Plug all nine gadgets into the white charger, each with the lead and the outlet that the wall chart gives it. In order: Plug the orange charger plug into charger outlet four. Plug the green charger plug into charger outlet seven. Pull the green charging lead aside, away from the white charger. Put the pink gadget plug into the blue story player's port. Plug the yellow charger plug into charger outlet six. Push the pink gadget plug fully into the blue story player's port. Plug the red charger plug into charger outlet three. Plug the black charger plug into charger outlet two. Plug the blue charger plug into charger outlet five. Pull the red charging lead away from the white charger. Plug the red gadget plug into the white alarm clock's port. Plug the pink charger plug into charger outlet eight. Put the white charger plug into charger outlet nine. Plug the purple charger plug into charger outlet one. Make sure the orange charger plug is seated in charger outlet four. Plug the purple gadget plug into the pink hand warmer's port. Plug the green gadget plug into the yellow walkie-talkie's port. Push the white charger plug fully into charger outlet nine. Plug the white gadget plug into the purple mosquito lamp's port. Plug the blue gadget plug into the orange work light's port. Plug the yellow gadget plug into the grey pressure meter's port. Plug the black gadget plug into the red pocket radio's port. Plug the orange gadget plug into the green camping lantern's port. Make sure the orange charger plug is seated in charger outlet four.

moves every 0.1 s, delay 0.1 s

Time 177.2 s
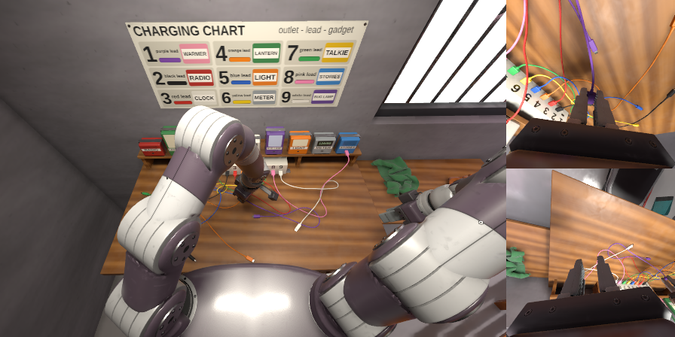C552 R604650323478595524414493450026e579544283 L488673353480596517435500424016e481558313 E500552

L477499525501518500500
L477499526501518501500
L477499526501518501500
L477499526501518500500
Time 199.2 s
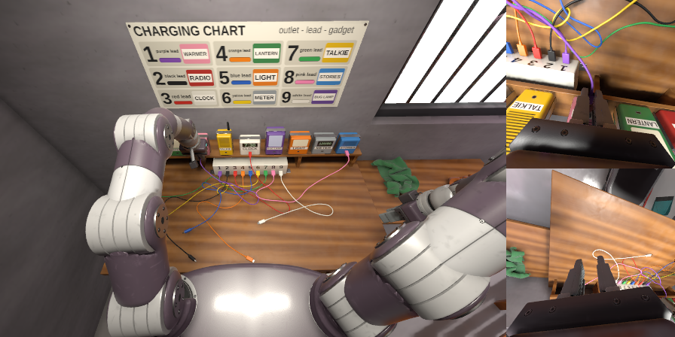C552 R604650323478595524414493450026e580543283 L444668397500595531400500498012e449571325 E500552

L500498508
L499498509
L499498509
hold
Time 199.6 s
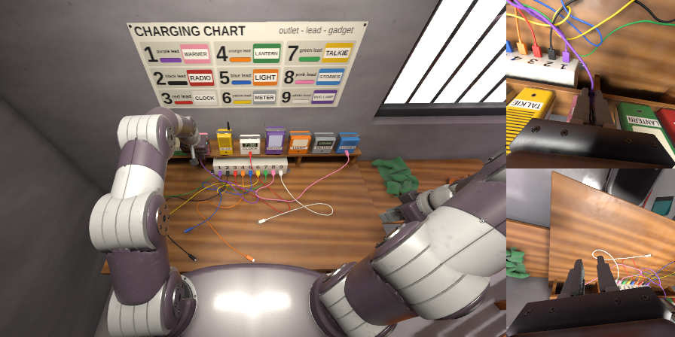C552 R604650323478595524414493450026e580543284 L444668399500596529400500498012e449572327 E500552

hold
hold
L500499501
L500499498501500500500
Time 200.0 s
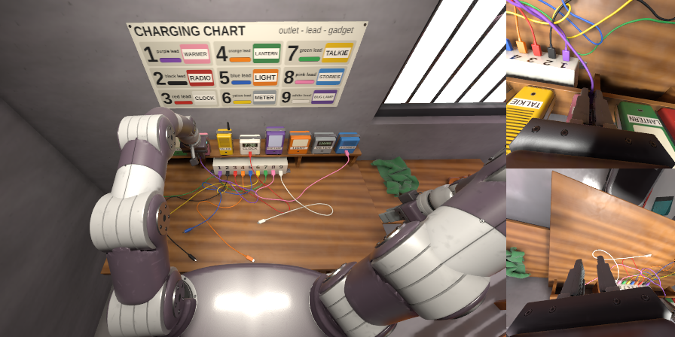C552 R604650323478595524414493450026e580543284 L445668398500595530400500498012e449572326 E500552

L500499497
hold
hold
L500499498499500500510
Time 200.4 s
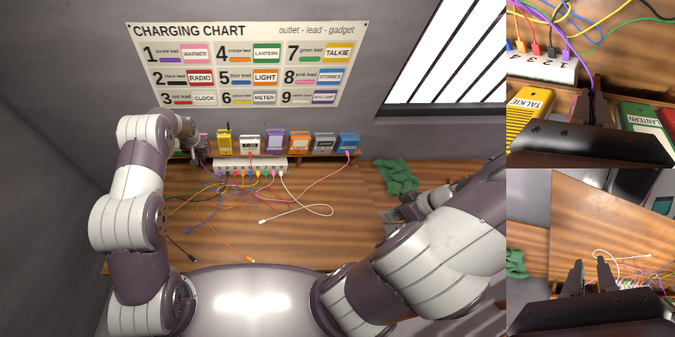C552 R604650323478595524414493450026e580543283 L445668398500595530400500498012e449571325 E500552

hold
hold
hold
hold
hold
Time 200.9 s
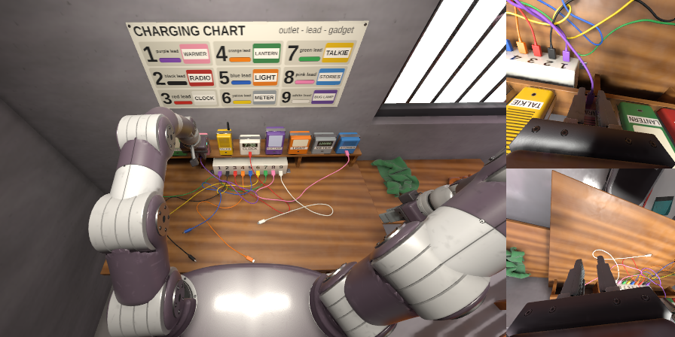C552 R604650323478595524414493450026e580543283 L445668398499596529400500498022e449572325 E500552

L499495496
L499490492500500500503
L497482489500498500500
L494475488500494500504
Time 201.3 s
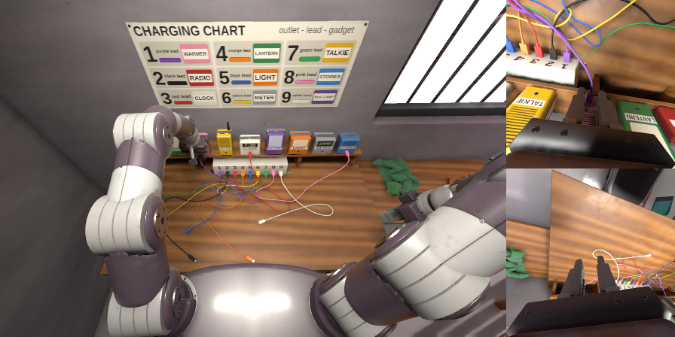C552 R604650323478595524414493450026e580543283 L444663395499596530400500497025e449567322 E500552

L487474488501489500500
L478478487501485500500
L470487486500483500500
L463494485500482500500
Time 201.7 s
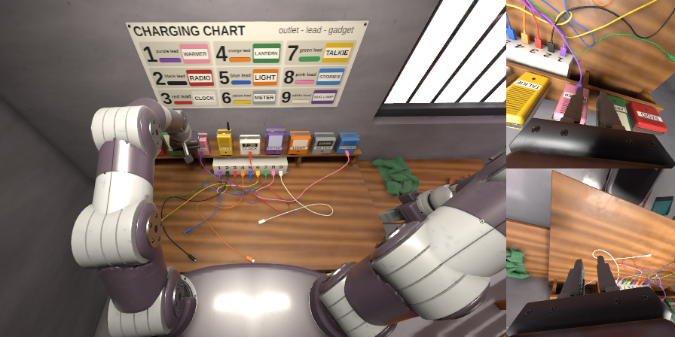C552 R604650323478595524414493450026e580543283 L435654389493595530403500476028e447560316 E500552

L459498483501481500500
L458499483501481501500
L458499482500481501500
L459499483500482501500
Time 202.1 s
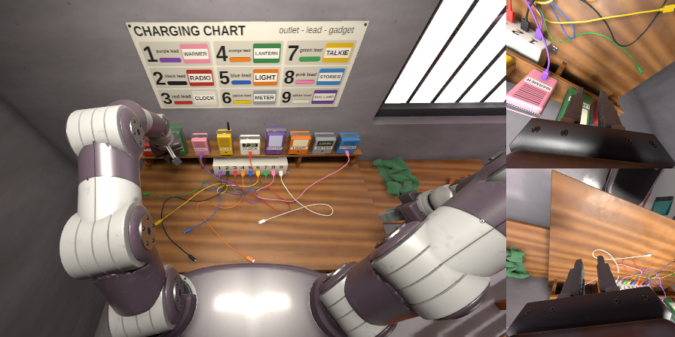C552 R604650323478595524414493450026e580543283 L418654382484595528414500449028e441558312 E500552

L460503483501482501500
L462507483501481501500
L467515485500481501500
L472524488500481501500
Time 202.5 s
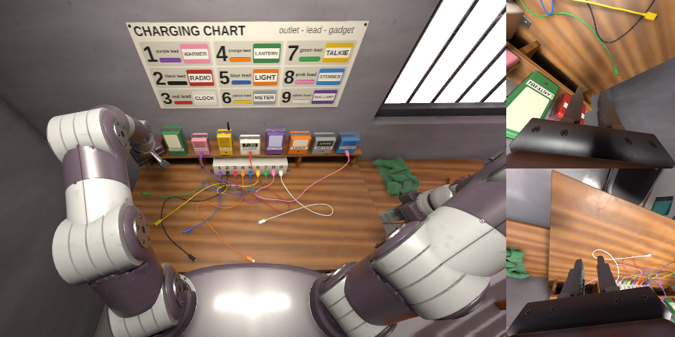C552 R604650323478595524414493450026e580543284 L402658375476594523431500428028e435560312 E500552

L476532490501481501500
L479536490501481501500
L480538490500481501500
L480537491500482501500
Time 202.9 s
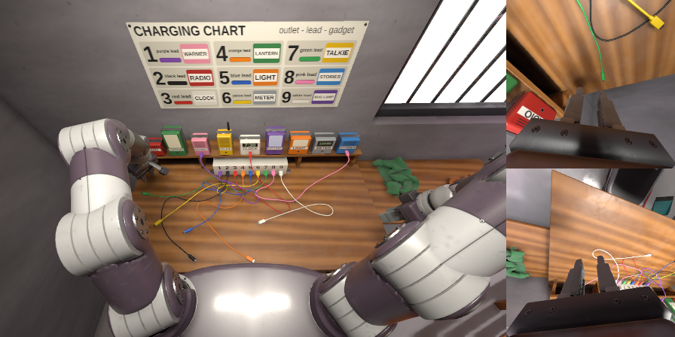C552 R604650323478595524414493450026e580543283 L392673371470594515455500411028e430571317 E500552

L480537491501482502500
L482534491501483502500
L487525493501488501500
L492515496501492501500
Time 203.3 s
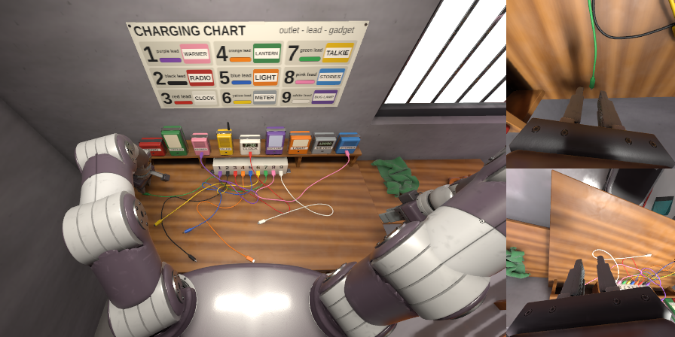C552 R604650323478595524414493450026e580543283 L385687368465593508477500403028e426584320 E500552

L496507497
L499502498500499500500
hold
hold
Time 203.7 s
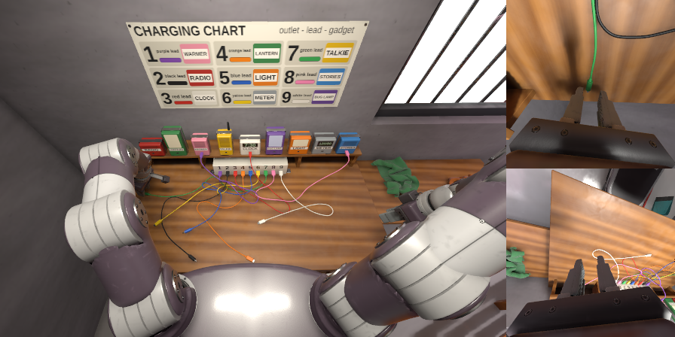C552 R604650323478595524414493450026e580543283 L384689367465593507481500402028e425586321 E500552

hold
hold
hold
L501499500
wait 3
L500504500500500500497
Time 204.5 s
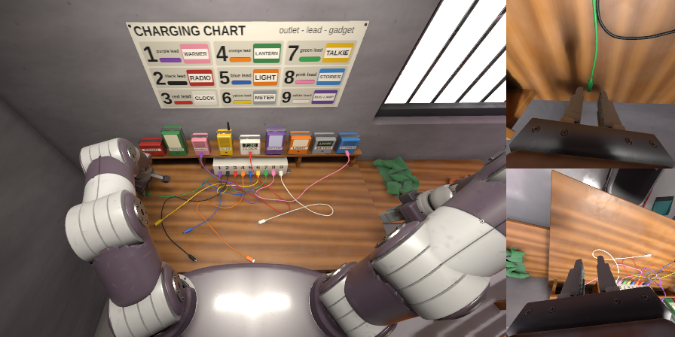C552 R604650323478595524414493450026e580543283 L384689368465593507481500402028e425586321 E500552

L500510501500500500496
L500514501
L500516501
L500513500
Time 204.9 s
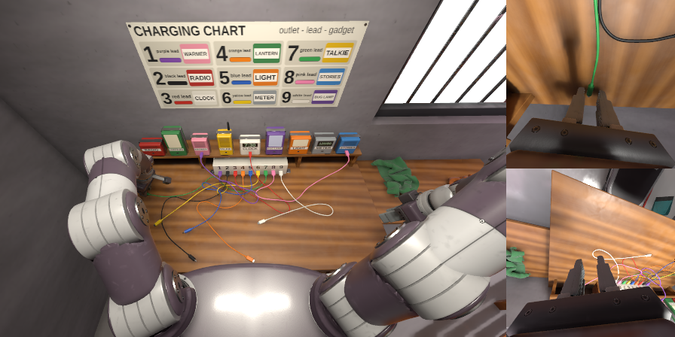C552 R604650323478595524414493450026e580543283 L384695368465593506481500402024e425591323 E500552

L500507499
hold
hold
hold
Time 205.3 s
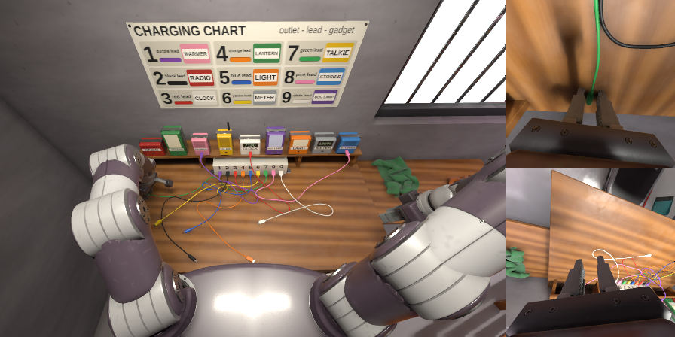C552 R604650323478595524414493450026e580543283 L384698368465593507481500402024e425592323 E500552

L500499500500499500476
hold
hold
hold
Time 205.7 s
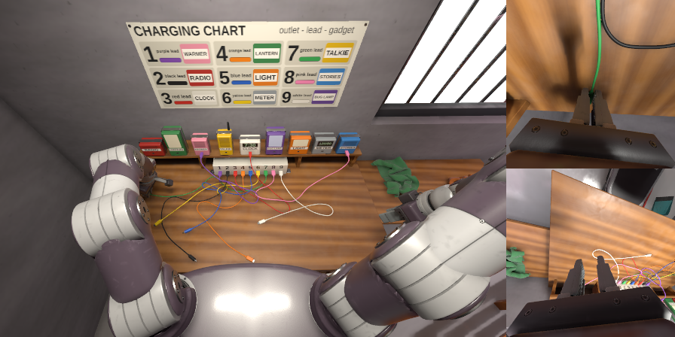C552 R604650323478595524414493450026e580543283 L384698369465593506482500402010e425593323 E500552

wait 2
L500495499
L501490499500501500500
L506480499500504500500
L513472498500507500500
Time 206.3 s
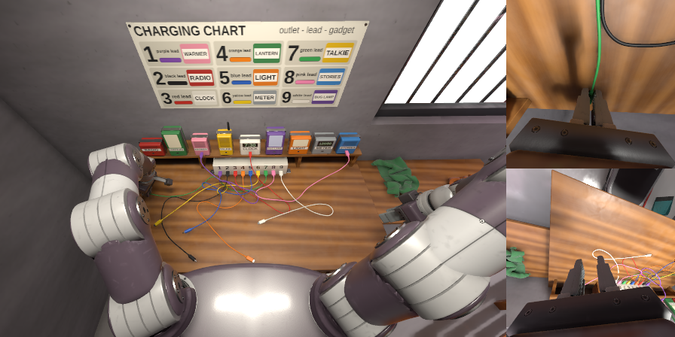C552 R604650323478595524414493450026e580543283 L385695368465593507480500402010e426588322 E500552

L523465498500511500500
L530461499500515500500
L534459499500517500500
L535460498499518499500
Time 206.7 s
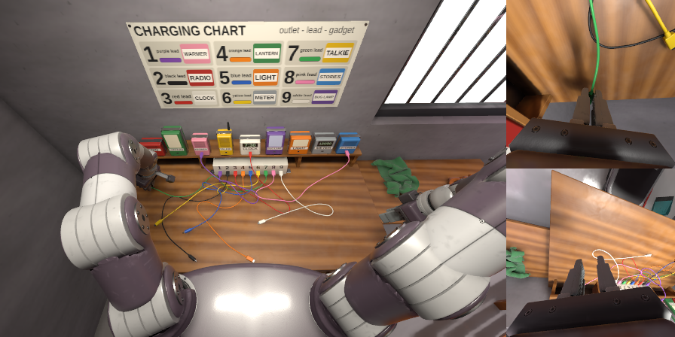C552 R604650323478595524414493450026e580543283 L395679369466593515462501408010e433572316 E500552

L536462499499518499500
L538468499499518500500
L544477500499518500500
L548487500500518499500
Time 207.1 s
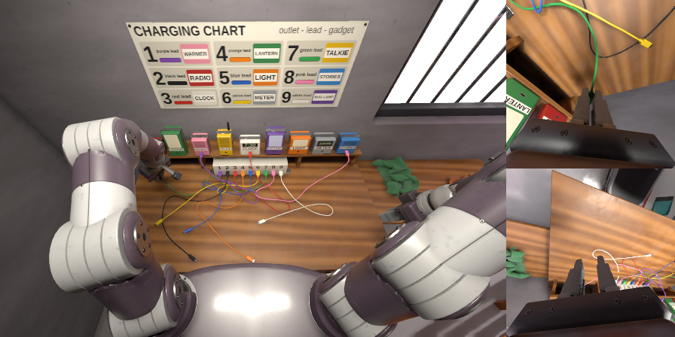C552 R604650323478595524414493450026e580543284 L412664369471593523438500422010e443560309 E500552

L551495500500518499500
L553498499500518499500
L553500499500518499500
L555500500500519499500
